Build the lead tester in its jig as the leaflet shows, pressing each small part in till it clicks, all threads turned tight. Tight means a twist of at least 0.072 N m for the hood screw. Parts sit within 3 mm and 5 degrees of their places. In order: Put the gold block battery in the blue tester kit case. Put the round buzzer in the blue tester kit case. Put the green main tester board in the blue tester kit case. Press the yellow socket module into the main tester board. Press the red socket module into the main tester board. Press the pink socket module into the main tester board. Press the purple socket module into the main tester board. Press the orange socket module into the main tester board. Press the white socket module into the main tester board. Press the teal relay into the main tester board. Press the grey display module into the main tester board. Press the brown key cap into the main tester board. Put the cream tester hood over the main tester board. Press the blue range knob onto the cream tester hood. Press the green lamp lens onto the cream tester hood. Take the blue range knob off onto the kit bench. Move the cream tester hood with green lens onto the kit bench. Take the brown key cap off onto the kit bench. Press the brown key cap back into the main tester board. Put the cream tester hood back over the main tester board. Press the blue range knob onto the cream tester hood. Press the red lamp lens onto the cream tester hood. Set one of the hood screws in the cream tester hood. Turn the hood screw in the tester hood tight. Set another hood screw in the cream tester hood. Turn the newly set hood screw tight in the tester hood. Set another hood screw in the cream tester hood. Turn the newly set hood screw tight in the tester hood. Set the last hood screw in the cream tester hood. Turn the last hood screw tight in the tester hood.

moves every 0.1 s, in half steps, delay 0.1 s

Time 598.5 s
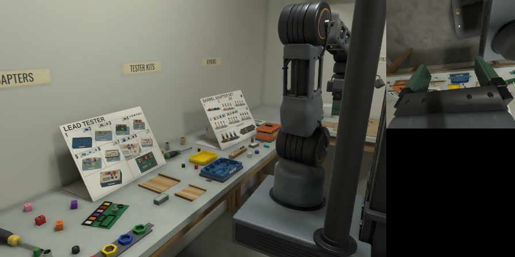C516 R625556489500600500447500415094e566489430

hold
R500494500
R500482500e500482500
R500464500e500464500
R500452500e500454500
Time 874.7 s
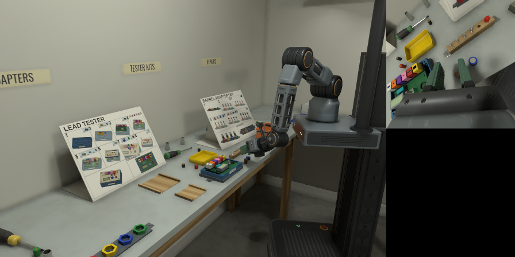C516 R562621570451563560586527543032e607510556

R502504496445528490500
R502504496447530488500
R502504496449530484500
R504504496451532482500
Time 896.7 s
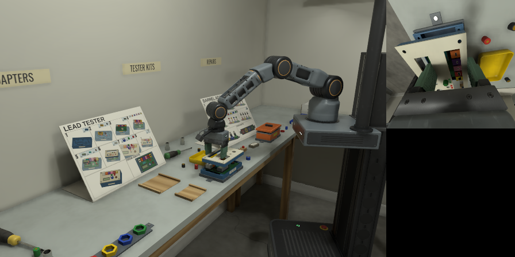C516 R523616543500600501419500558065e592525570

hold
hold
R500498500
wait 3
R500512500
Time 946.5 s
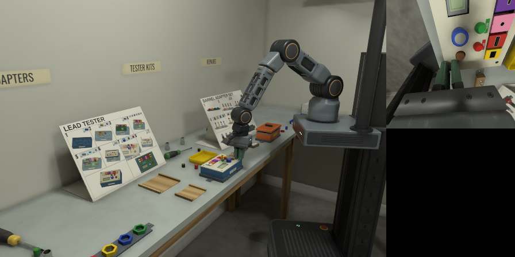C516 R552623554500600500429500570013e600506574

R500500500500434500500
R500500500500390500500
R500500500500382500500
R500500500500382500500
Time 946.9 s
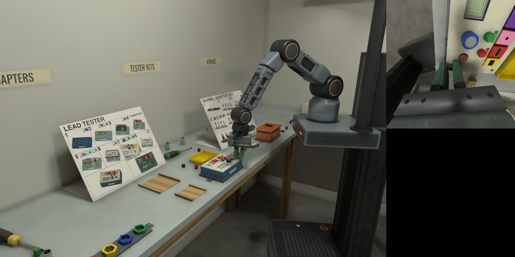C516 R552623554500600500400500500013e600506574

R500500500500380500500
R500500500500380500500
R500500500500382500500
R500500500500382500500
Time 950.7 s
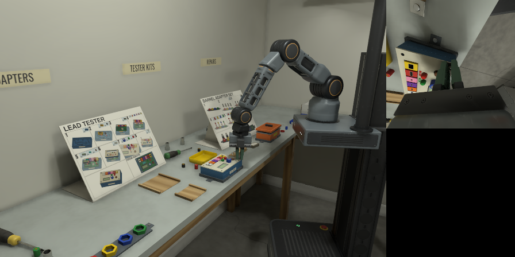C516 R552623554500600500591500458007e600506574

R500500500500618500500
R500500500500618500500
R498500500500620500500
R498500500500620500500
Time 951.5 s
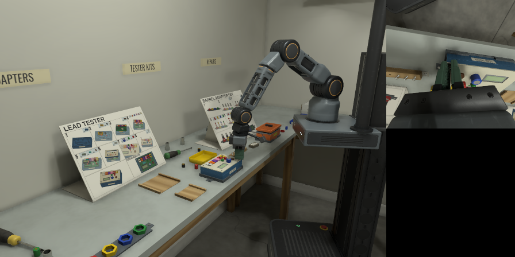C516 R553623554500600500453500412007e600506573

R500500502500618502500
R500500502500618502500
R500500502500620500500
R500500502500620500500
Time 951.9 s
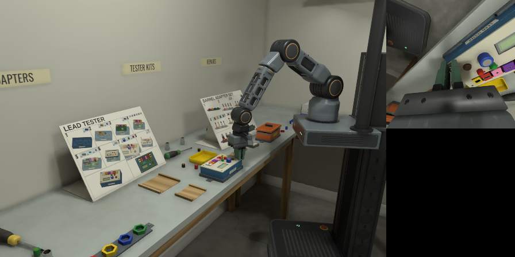C516 R552623554500600500402500480007e600506573

R500500502500618500510
R500500502500618500505
R500500502500602500500
R500500500500522500500
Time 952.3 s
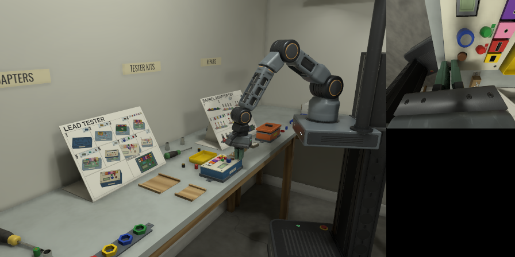C516 R552623554500600500421500561014e600506574

R500500500500434500500
R500500500500390500500
R500500500500382500500
R500500500500380500500
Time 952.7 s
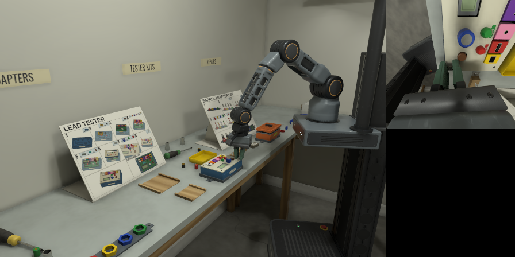C516 R552623554500600500402500521012e600506574

R500500500500380500500
R500498500500380500500
R500498500500382500500
R500500500500382500500
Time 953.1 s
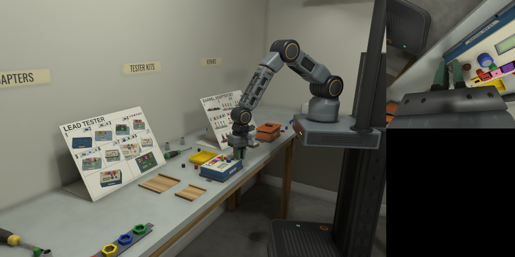C516 R552623554500600500429500430012e600506574

R500500500500380500500
R500500500500380500500
R500500500500382500500
R500500500500382500500
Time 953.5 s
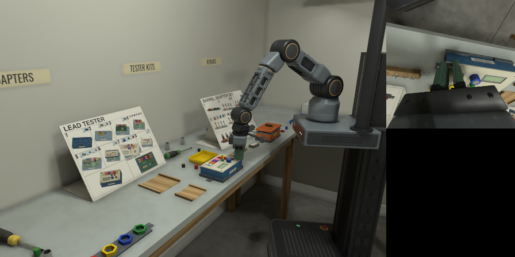C516 R552623554499600500498500400012e600506574

R500500500500380500500
R500500500500380500500
R500500500502382500500
R500500502502382500500
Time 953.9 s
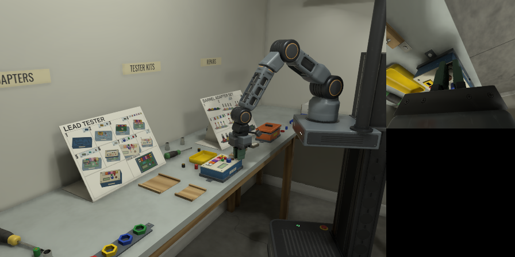C516 R552623554500600500582500442012e600506574

R500500500500380500500
R500500500500380500500
R500500500500380500500
R502500500500382500500
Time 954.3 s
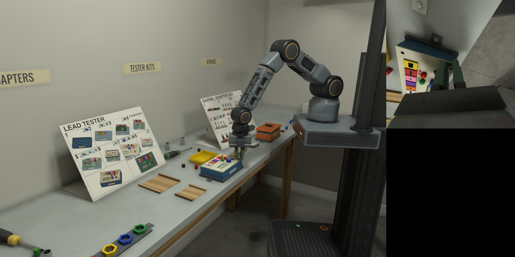C516 R552623554499600500599500516012e600506574

R500500500500382500500
R500500500500380500500
R500500500500380500488
R500500502500382500500
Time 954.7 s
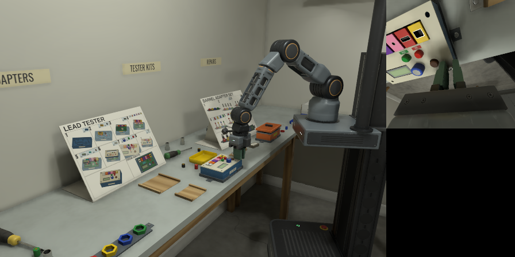C516 R552623554500600500541500591012e600506574

R500500502500390500500
R500500500500430500500
R500500500500474500500
hold
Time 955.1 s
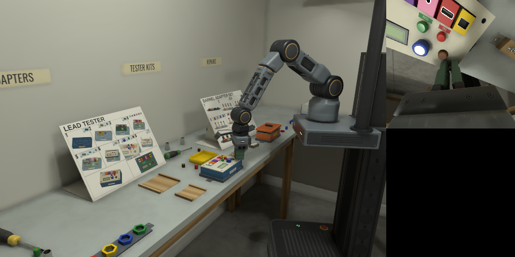C516 R552623554500600500490500599008e600506574

hold
R500500500500500500500
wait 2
R500500500500548500500
R500500500500598500500
R500500500500618500500
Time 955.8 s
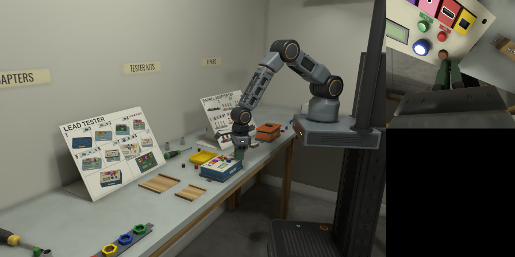C516 R552623554500600500524500597008e600506574

R500500500500618500500
R500498500500620500500
R500498500500620500500
R500498500500618500500
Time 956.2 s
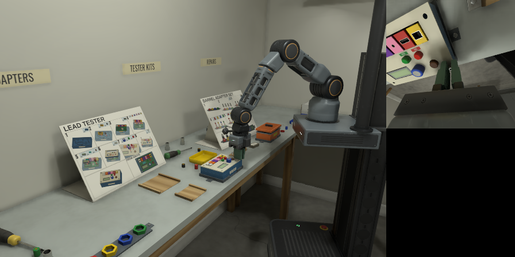C516 R552624554500600500590500544008e600506574

R500498500500618500500
R500498500500620500500
R498498500500620500500
R498498500500620500500
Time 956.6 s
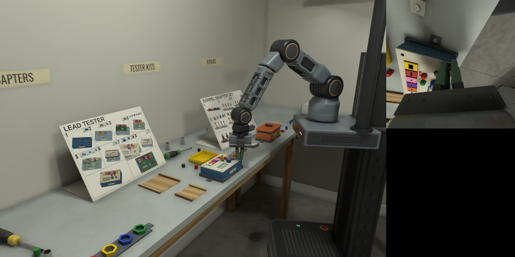C516 R553624554500600500595500469008e600506574

R498500500500620500500
R498500500500620500500
R498498500500618502500
R498498500500618502500
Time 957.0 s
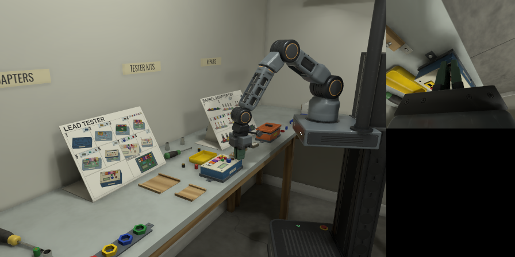C516 R553624554500600500537500407008e600506574

R498498500500620500500
R498498500500620500500
R498498500500620502500
R498500500500620502500
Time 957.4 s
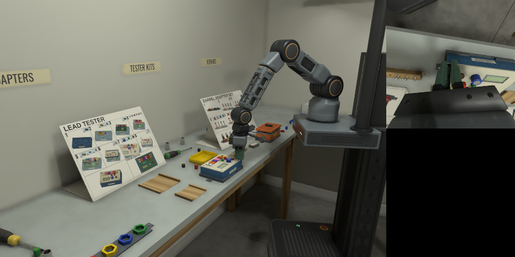C516 R553624554500600500452500412008e600506573

R498498502500618500500
R498498502500618500500
R500498502500620502500
R500500502500620502500
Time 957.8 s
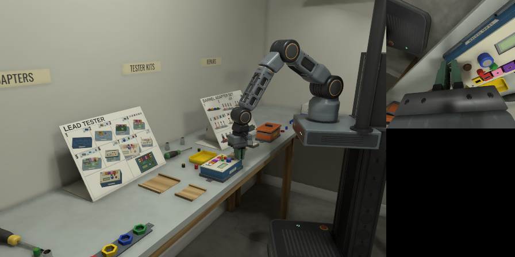C516 R552623554500600500400500492008e600506573

R500500502500620500510
R500498502500620500505
R500498502500602500500
R500500500500522500500
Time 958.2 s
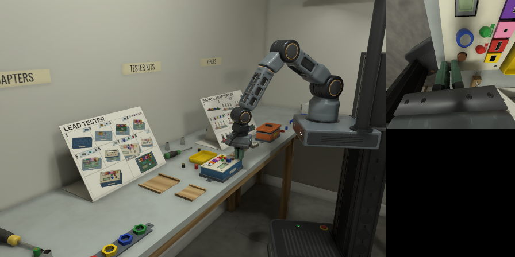C516 R552623554500600500427500568018e600506574

R500500500500434500500
R500500500500390500500
R500500500500382500500
R500500500500380500500
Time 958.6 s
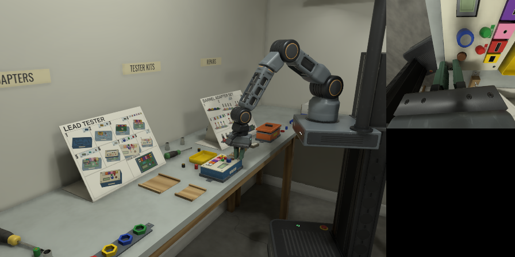C516 R552623554500600500402500522013e600506574

R500500500500380500500
R502500500500380500500
R500500500500380500500
R500500500500382500500
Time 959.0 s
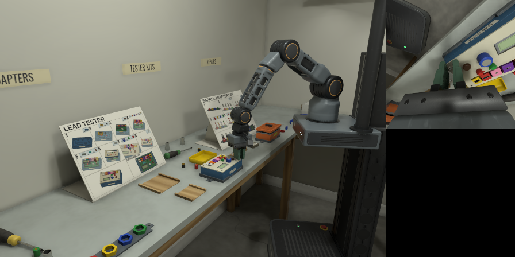C516 R552623554500600500421500439013e600506574

R500500500500382500500
R500500500500382500500
R500500500500380500500
R500500500500380500500
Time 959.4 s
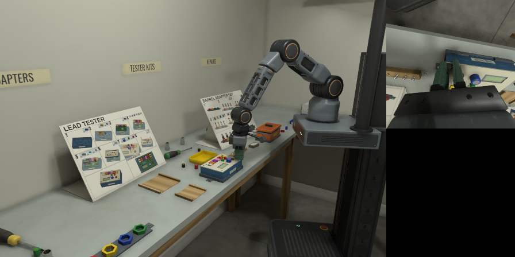C516 R552623554500600500507500400013e600506574

R500500500500380500500
R500500502500382500500
R500500502502382500500
R500500500502382500500
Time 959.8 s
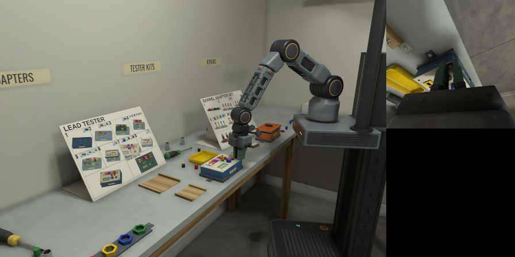C516 R552623554500600500581500442013e600506574

R500500498500380500500
R500500500500380500500
R500500502500382500500
R500498500500382500500
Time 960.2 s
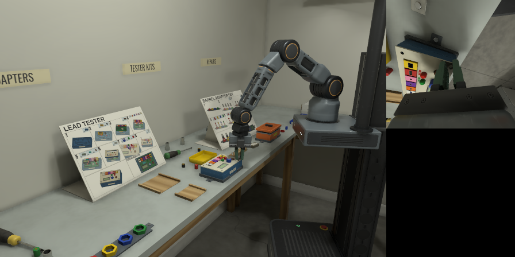C516 R552624554500600500599500515013e600506574

R500498500500380500500
R500500500500380500500
R500500500500382500487
R500500500500382500500
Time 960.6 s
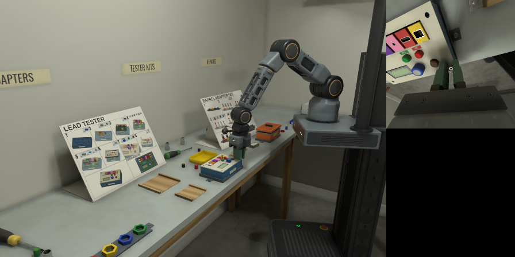C516 R552623554500600500542500591013e600506574

R500500500500388500500
R500500500500428500500
hold
hold
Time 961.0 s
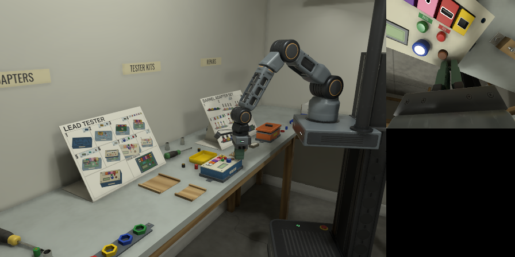C516 R552623554500600500490500600007e600506574

hold
hold
hold
R500500500500548500500
R500500500500596500500
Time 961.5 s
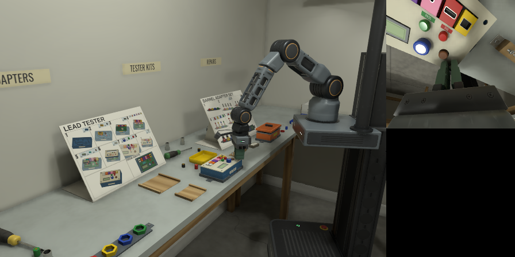C516 R552623554500600500503500600007e600506574

R500500500500618500500
R500500500500620500500
R500500500500618500500
R500500500500618500500
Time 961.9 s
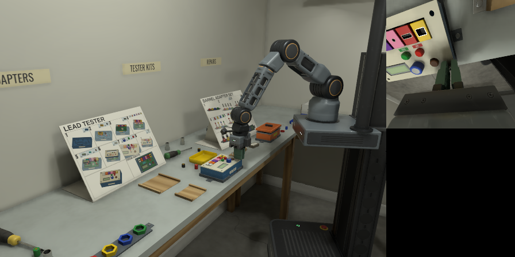C516 R552623554500600500578500562007e600506574

R500500500500620500500
R500500500500620500500
R500500500500620500500
R500500500500618500500
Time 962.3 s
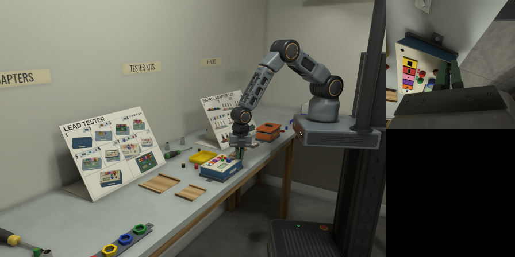C516 R553623554500600500598500479007e600506574

R498500500500618500500
R498500500500620500500
R498500500500620502500
R498500500500618502500
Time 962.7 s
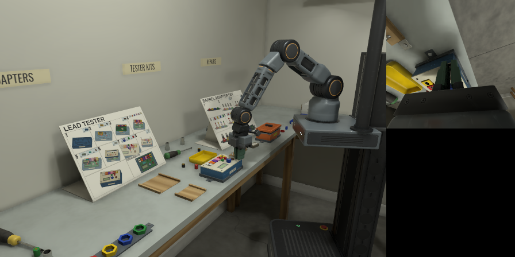C516 R553623554500600500537500407007e600506574

R498500500500618500500
R498500500500620500500
R498500500500620500500
R498500500500620502500
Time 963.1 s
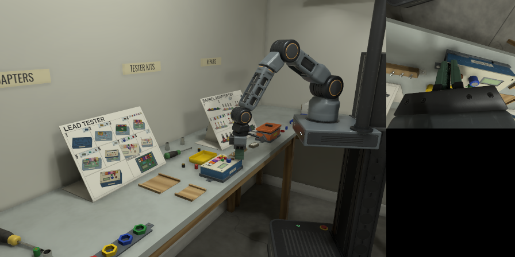C516 R553623554500600500462500407007e600506573

R498500502500620502500
R498500502500618500500
R498500502500618500500
R498500502500620502500
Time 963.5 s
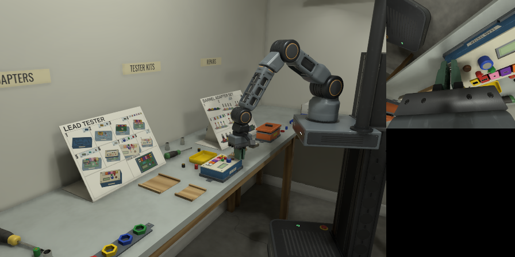C516 R553623554500600500405500470007e600506573

R500500502500620502500
R500500502500618500510
R500500502500618500505
R500500502500604500500
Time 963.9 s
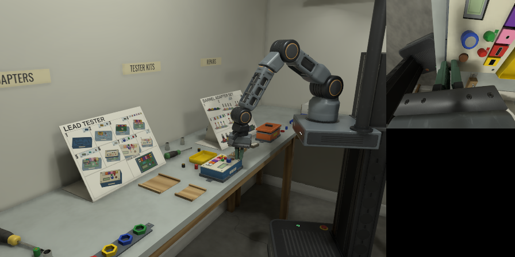C516 R552623554500600500421500562008e600506574

R500498502500522500500
R500498500500440500500
R500500500500422500500
R500500500500442500500
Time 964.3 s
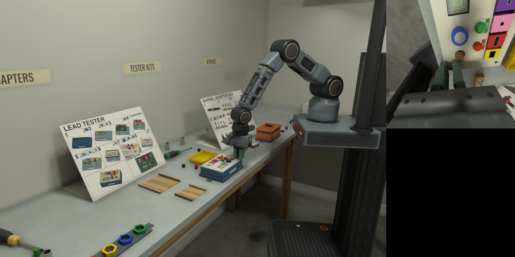C516 R552623554500600500407500536012e600506574

R500500500500458500500
R500500500500462500500
R500500500500460500500
R500500500500456500500
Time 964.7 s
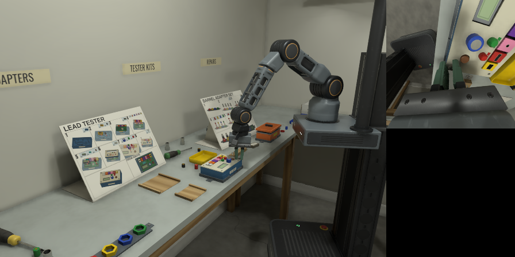C516 R552623554500600500400500507012e600506574

R500500500500428500500
R500500500500400500500
R500500500500384500500
R500500500500382500500
